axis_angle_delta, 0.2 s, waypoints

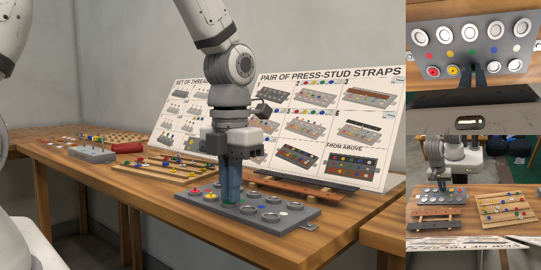R 452 -13 31, 0 0 -100, 6 -100 0, 8. Camera 65 -409 212, 63 77 -13, 77 -64 -2

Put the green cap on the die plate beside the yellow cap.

position: 0.0 0.0 0.0; gripper: 1.4
